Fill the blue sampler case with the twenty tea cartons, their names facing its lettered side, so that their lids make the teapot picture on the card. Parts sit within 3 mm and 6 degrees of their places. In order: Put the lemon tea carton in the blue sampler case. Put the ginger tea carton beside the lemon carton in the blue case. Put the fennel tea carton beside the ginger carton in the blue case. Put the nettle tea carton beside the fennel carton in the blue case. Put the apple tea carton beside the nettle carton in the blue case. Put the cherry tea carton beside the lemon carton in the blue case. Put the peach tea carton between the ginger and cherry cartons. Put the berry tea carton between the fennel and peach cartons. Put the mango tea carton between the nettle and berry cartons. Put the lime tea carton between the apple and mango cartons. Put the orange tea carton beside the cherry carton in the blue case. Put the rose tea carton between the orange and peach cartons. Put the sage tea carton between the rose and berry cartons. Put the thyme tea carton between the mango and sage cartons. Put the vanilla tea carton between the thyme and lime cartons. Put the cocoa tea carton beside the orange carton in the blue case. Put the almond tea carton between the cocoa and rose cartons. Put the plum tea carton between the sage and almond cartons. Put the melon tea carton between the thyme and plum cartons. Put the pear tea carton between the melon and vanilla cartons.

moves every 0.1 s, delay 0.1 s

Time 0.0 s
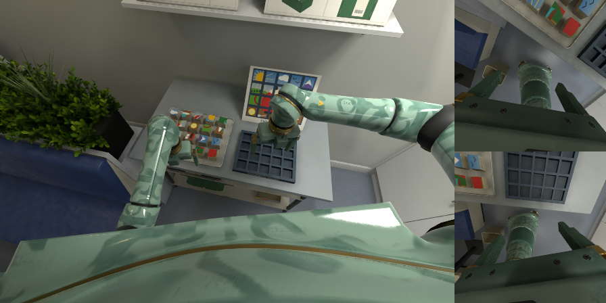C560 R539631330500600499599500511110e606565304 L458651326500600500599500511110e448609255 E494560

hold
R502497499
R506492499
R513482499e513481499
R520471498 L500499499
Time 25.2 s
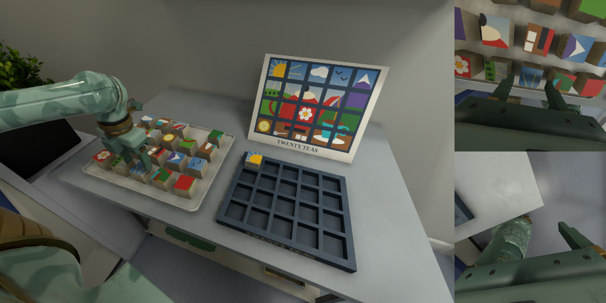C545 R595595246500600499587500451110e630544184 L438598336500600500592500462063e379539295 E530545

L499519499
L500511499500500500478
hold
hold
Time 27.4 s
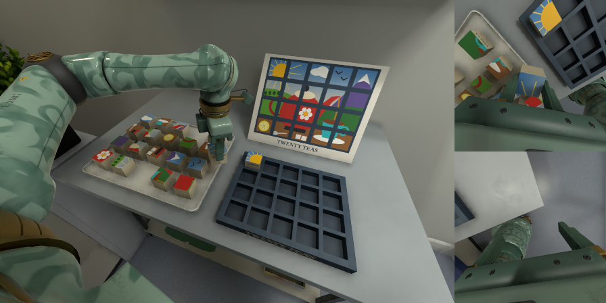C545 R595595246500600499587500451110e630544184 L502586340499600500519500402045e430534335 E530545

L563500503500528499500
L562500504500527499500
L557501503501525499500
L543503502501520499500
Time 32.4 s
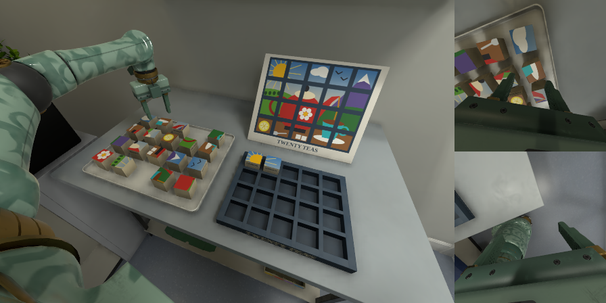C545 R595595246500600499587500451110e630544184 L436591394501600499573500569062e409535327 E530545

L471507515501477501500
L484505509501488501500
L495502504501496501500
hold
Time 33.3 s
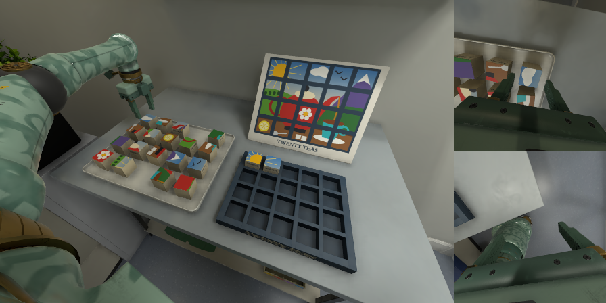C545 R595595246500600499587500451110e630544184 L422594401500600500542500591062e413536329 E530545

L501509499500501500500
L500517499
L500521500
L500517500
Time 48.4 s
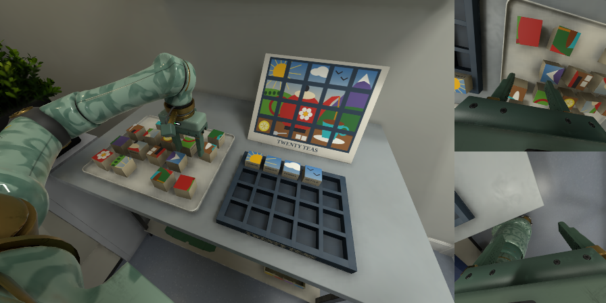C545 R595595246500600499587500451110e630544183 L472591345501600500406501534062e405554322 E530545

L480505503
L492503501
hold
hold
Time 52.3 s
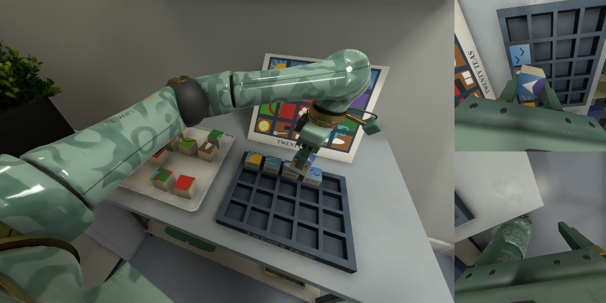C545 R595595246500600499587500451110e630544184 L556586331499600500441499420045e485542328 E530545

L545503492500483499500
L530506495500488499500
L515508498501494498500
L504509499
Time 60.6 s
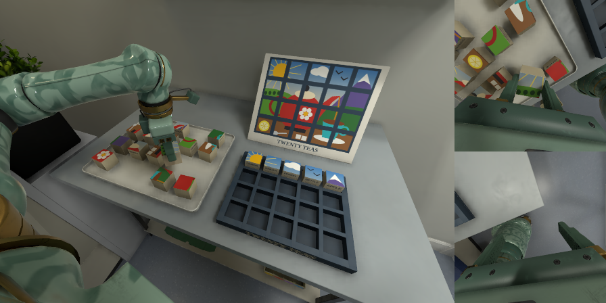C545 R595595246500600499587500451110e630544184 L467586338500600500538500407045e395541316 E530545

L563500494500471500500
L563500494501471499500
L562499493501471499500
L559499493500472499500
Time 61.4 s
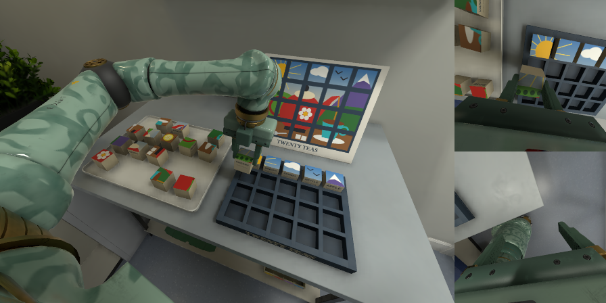C545 R595595246500600499587500451110e630544184 L517587333499600500593501464045e445537337 E530545

L504507501
L500505501
L499503500
hold
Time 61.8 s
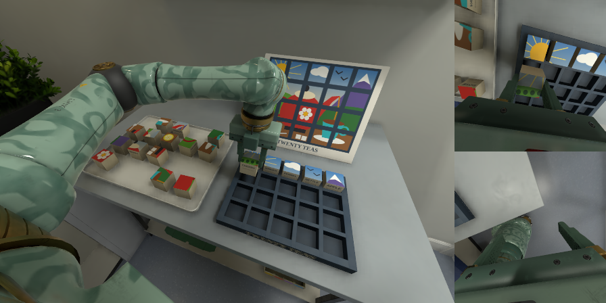C545 R595595246500600499587500451110e630544184 L518590333500600500594500465045e446539337 E530545

hold
L500500500
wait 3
L500505500
L500512500e500511500
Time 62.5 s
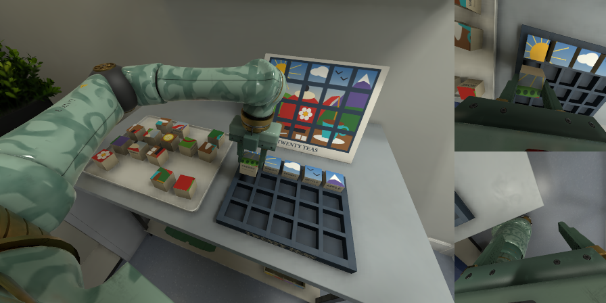C545 R595595246500600499587500451110e630544184 L518590333500600500594500465045e446540337 E530545

L500515501e500514499
L499516501
L499514500
L500512499
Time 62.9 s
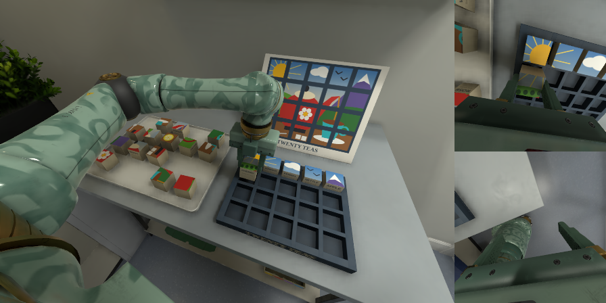C545 R595595246500600499587500451110e630544184 L518597334500600500594500465045e446546337 E530545

L500511499
L500510500
L499508500
L500506500501500500510
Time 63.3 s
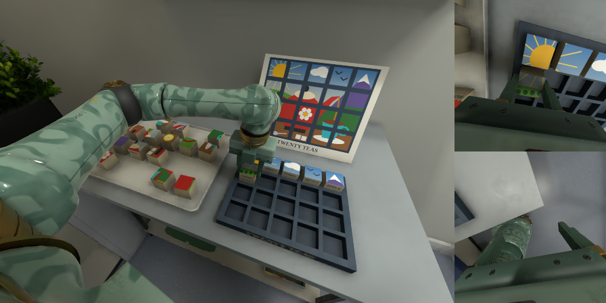C545 R595595246500600499587500451110e630544184 L518602334500600500594500465045e446548337 E530545

L500503499
L500501499500500500500
hold
hold
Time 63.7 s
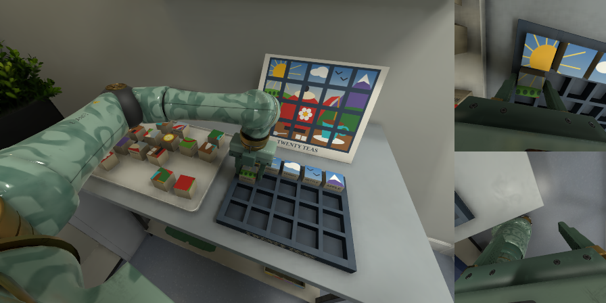C545 R595595246500600499587500451110e630544184 L518604334500600500594500466055e446549337 E530545

hold
L499491500
L499482500
L498474500500501500500
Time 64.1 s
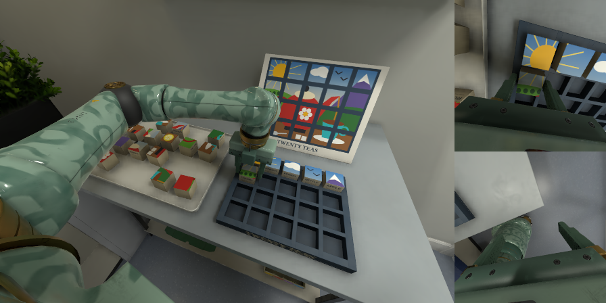C545 R595595246500600499587500451110e630544184 L518601334500600500594500465055e446548337 E530545

L494470502500503500507
L483476509500508500500
L470486515500514500500
L458494521499520500500e461506495
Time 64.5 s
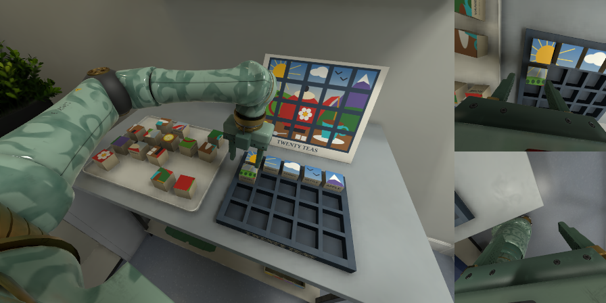C545 R595595246500600499587500451110e630544184 L513591337500600500590500457062e442541337 E530545

L451498526499524501500e456510491
L448500528500526501500e456509488
L446499527501526500500
L446500527500526500500
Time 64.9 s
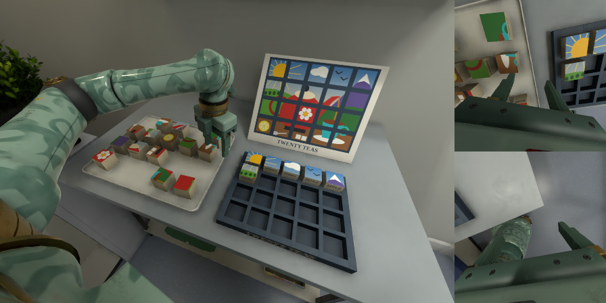C545 R595595246500600499587500451110e630544184 L488589349501600500565500424062e418545331 E530545

L446500528500527501500
L446500528500527501500
L447500528500526500500
L447501528501526500500
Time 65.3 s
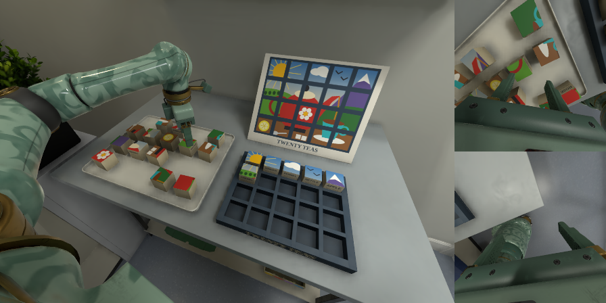C545 R595595246500600499587500451110e630544183 L465589361501600499530499404062e404545323 E530545

L447502527501526501500
L447504527501526501500
L451507526500524500500
L460508521500520500500
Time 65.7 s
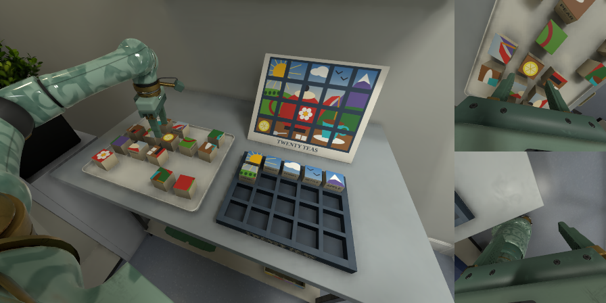C545 R595595246500600499587500451110e630544184 L442591373501600499491499400062e396545317 E530545

L472507515501514501500
L485505508501508501500
L494503502
L499501500
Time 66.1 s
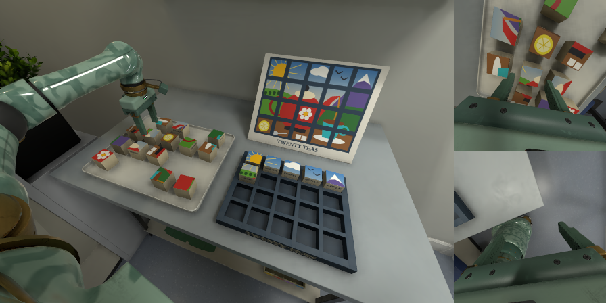C545 R595595246500600499587500451110e630544184 L434594377500600499477499403062e395546316 E530545

hold
hold
hold
L500504499
L500509499
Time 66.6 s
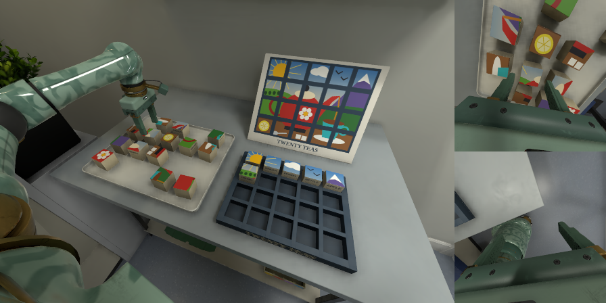C545 R595595246500600499587500451110e630544184 L434595377500600500477500403062e395546316 E530545

L500516500
L500520500
L499517499
L500510499501500500478
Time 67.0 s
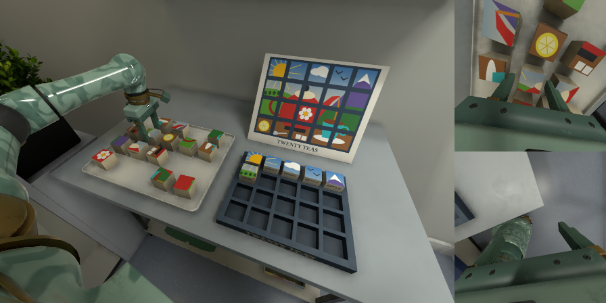C545 R595595246500600499587500451110e630544183 L434602377500600500477500403062e395548315 E530545

hold
hold
hold
L499492500
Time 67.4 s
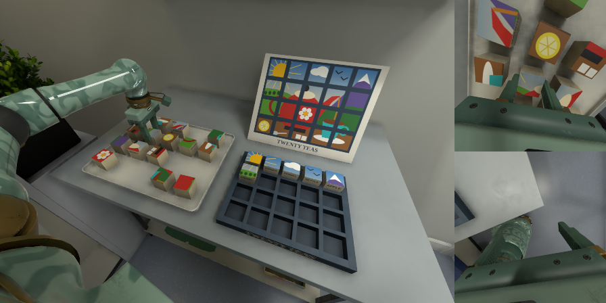C545 R595595246500600499587500451110e630544184 L434603377500600500477500403045e395548315 E530545

L500484499
L503475498500499499500
L507469496499497500500
L518470491499492500500
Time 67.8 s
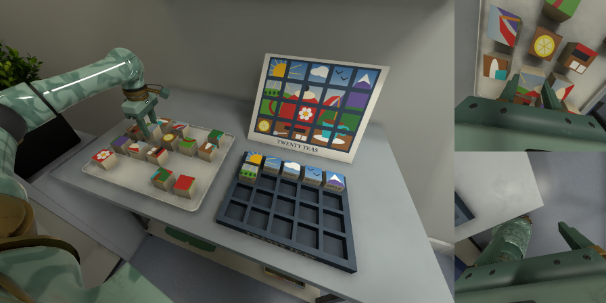C545 R595595246500600499587500451110e630544184 L435595376500600501479501402044e395546315 E530545

L532475484500487500500
L544485478500482500500
L552494474499478500500
L554499472499477500500
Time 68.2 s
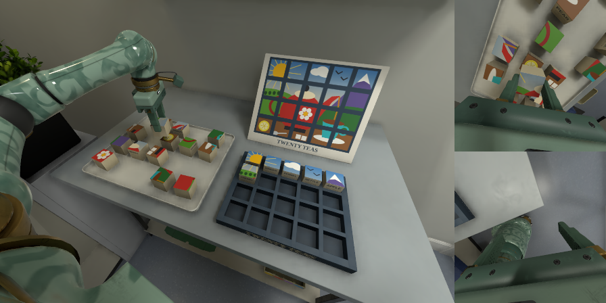C545 R595595246500600499587500451110e630544184 L453586367500600501506501400044e400545320 E530545

L555500472500477500500
L556500471500477499500
L556499471499477499500
L556499471499476499500
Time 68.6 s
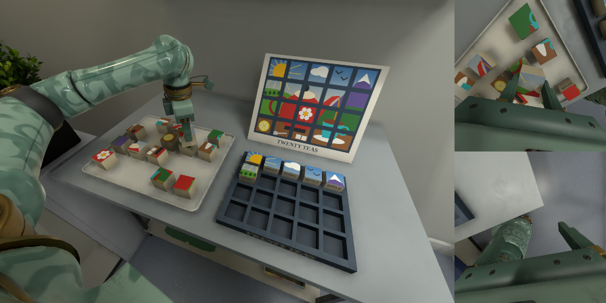C545 R595595246500600499587500451110e630544184 L477586355500600500540501408044e412545328 E530545

L555500472500476499500
L555500472500476500500
L555499472500477500500
L556499472500477499500
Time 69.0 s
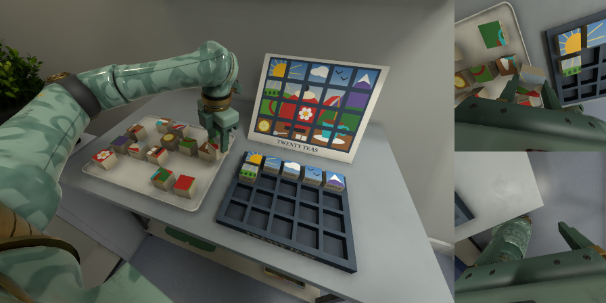C545 R595595246500600499587500451110e630544184 L502586343499600500570501429044e431541335 E530545

L555500471500476499500
L553500472500477499500
L549500475500479499500e547495499
L538502481500484499500
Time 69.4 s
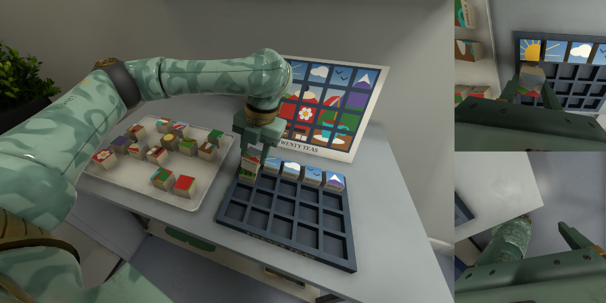C545 R595595246500600499587500451110e630544184 L525586332499600500590501457044e453537337 E530545

L525505487500490499500
L512507494500495498500
L504508498500498499500
L500506500
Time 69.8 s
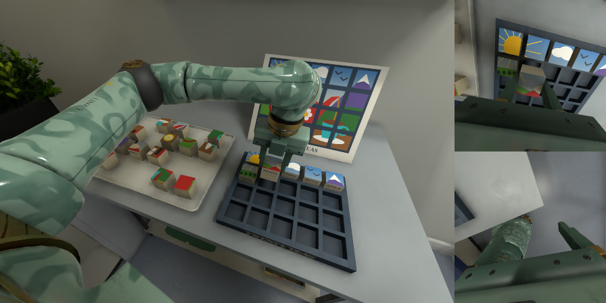C545 R595595246500600499587500451110e630544184 L532590329500600500594500466044e460538336 E530545

hold
L500501500
hold
hold
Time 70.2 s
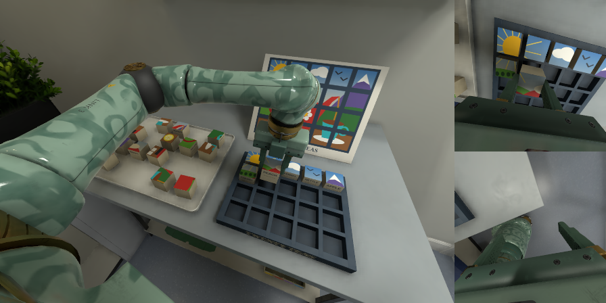C545 R595595246500600499587500451110e630544184 L532591329500600500594500466044e460539337 E530545

hold
L499504499
L499510499
L500513500
L500514500
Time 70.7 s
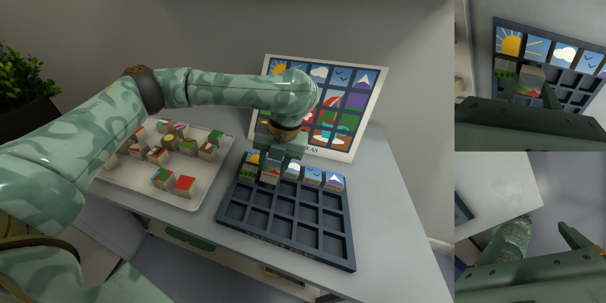C545 R595595246500600499587500451110e630544184 L532593329500600500594500466044e460540337 E530545

L499513499
L499511499
L500511500
L500511500
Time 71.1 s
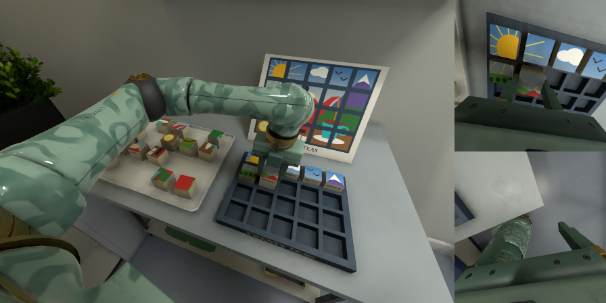C545 R595595246500600499587500451110e630544184 L532599328500600500594500466044e460545336 E530545

L500508499
L500506499500500499510
L500503499500500500504
hold
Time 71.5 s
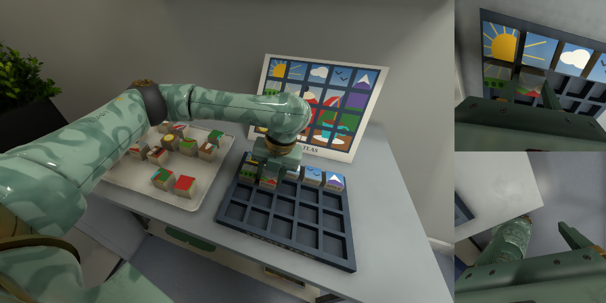C545 R595595246500600499587500451110e630544184 L532603328500600500594500466052e460547336 E530545

L499500500
hold
hold
hold
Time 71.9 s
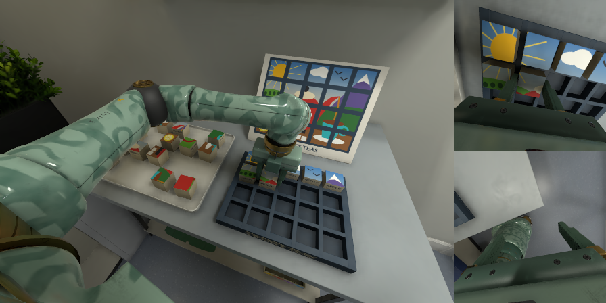C545 R595595246500600499587500451110e630544184 L532603329500600500594500466048e460547336 E530545

hold
L500499500
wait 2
L500491499
L499483500
L497475500
L493472501500500500514
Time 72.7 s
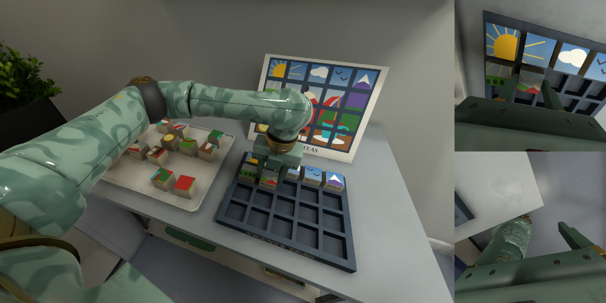C545 R595595246500600499587500451110e630544184 L532598329500600500594500466048e460542337 E530545

L482477505e481489503
L468486510
L455494514499499500500
L446498516
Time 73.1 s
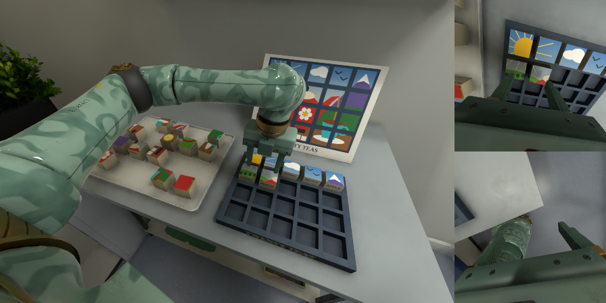C545 R595595246500600499587500451110e630544184 L524590331500600501594500466062e452539337 E530545

L442500517
L441500517
L441500517
L441500517
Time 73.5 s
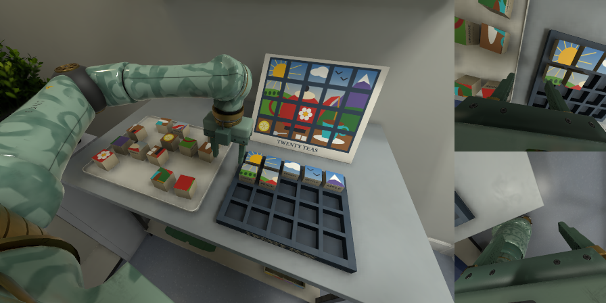C545 R595595246500600499587500451110e630544184 L497589339501600500594499467062e421539332 E530545

L441500518
L441500518
L441500518
L441501518500499501500
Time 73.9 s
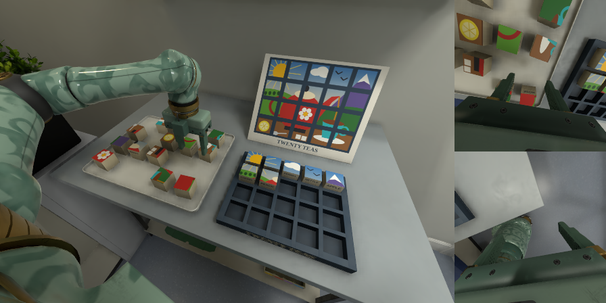C545 R595595246500600499587500451110e630544184 L471589347501600500594499467062e400539321 E530545

L441502517
L441502517
L443504517
L446506516
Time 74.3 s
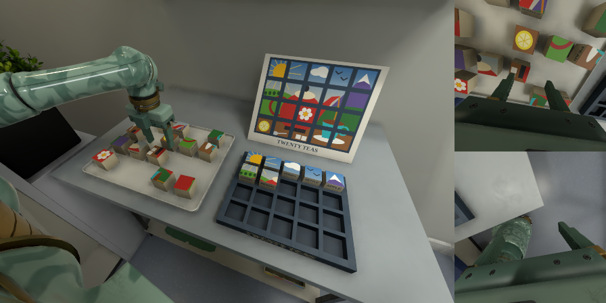C545 R595595246500600499587500451110e630544184 L445590354500600500595500467062e387539308 E530545

L456507513
L469507509
L483505505
L494502502
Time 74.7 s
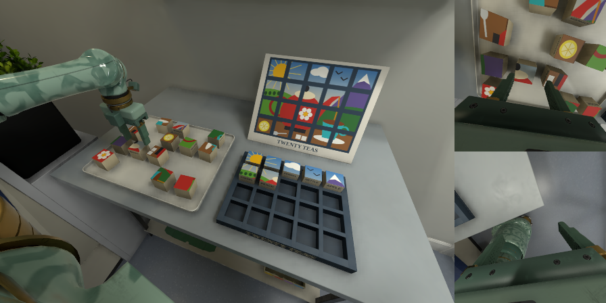C545 R595595246500600499587500451110e630544184 L428593359500600499595500467062e383538302 E530545

hold
L500500500
hold
hold
L500504500
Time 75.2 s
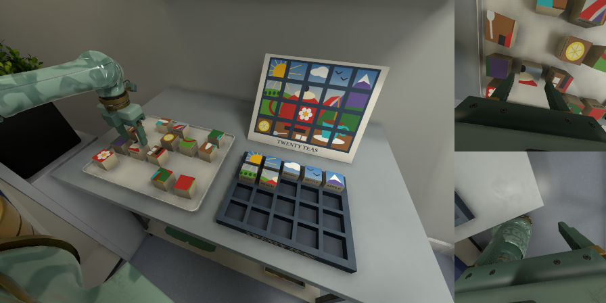C545 R595595246500600499587500451110e630544184 L427594360500600500595500468062e383538302 E530545

L500509500
L499516500
L499522499
L500518499
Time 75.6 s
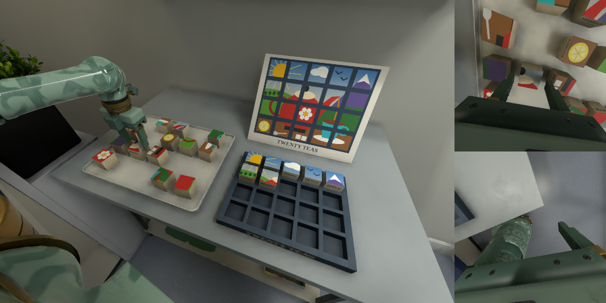C545 R595595246500600499587500451110e630544184 L427599360500600499595500467062e384539303 E530545

L500510500501500499478
hold
hold
hold
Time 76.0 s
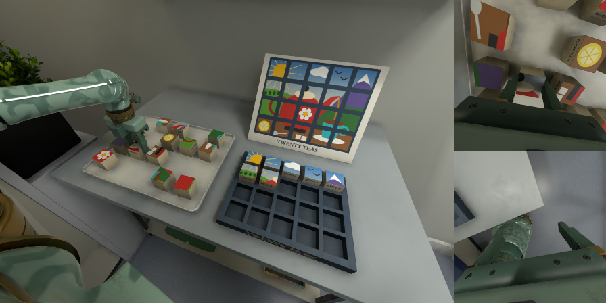C545 R595595246500600499587500451110e630544184 L427604360500600500595500467045e383539302 E530545

hold
hold
L500492499
L500483499
L503475499
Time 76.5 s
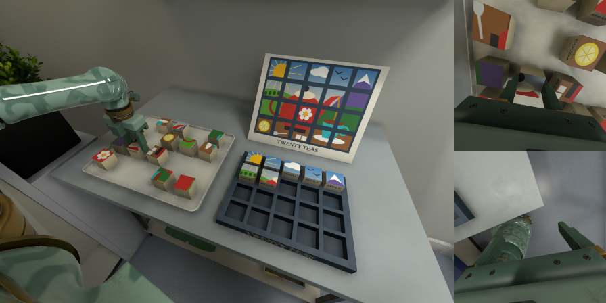C545 R595595246500600499587500451110e630544184 L427600359501600501595500468045e383538302 E530545

L508470497
L520470493
L534475489
L547485486
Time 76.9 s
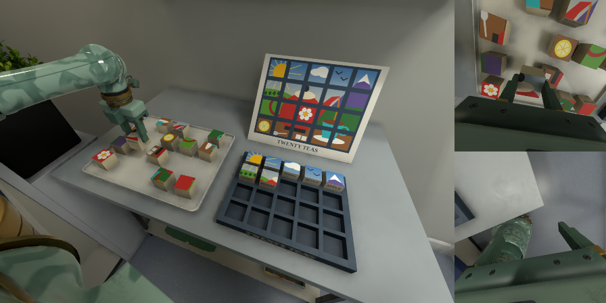C545 R595595246500600499587500451110e630544184 L436588357500600501595500468045e385538305 E530545

L555494483
L558498481499501500500
L559499481e532501531
L559500481
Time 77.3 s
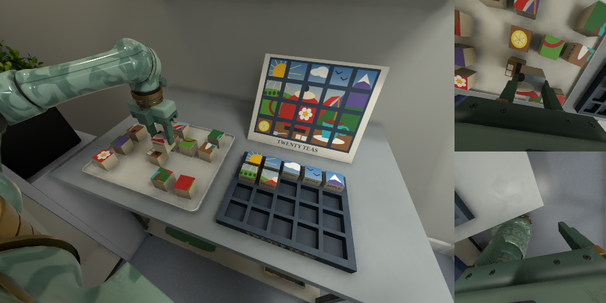C545 R595595246500600499587500451110e630544184 L461586349500600500594500467045e397540318 E530545

L559500481
L559500481
L559499481
L559499481
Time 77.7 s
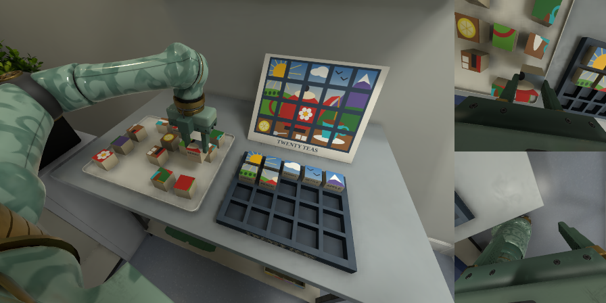C545 R595595246500600499587500451110e630544184 L487586341499600500594500467045e416539330 E530545

L559500481
L559500482
L559500482500501499500
L560499481
